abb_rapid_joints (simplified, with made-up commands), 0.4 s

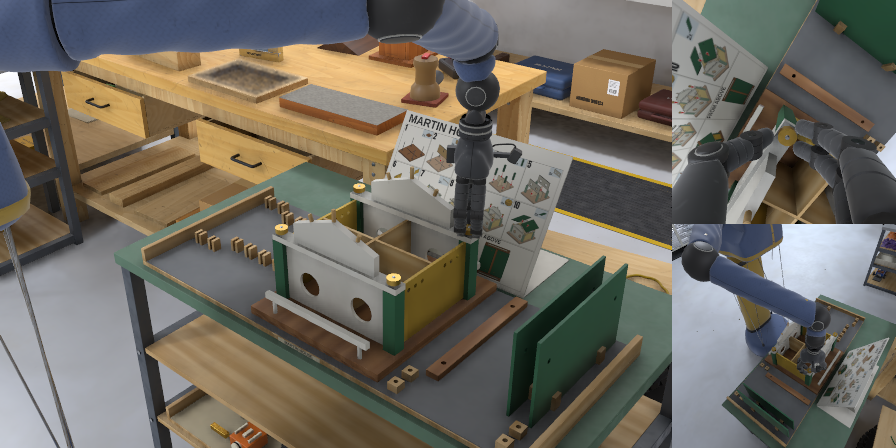R joints 95 44 -118 76 -66 9 -90, 871 -455 197, -1 -1 -100, -83 -55 1, 26, tips 0 -25 176, 15 24 178, -15 23 178. Torso joints 863. Base. Camera -241 -1312 968, 58 65 -49, 73 -68 -3
MoveAbsJ [94.5,43.5,-118.5,76.1,-66.4,8.7,-90.1], v10, fine, tool0;
g_MoveTo 26.0;
Set_thumb [0.0,-24.8,176.4];
Set_index [15.2,23.8,178.4];
Set_middle [-15.2,23.4,177.7];
Set_torso [862.9];
Set_base [0.0,0.0,0.0];

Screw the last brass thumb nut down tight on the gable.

MoveAbsJ [95.3,43.2,-120.3,76.7,-65.2,9.2,-102.0], v20, fine, tool0;
g_MoveTo 14.8;
Set_thumb [0.0,-15.9,176.4];
Set_index [15.2,24.2,177.9];
Set_middle [-15.2,18.2,177.8];
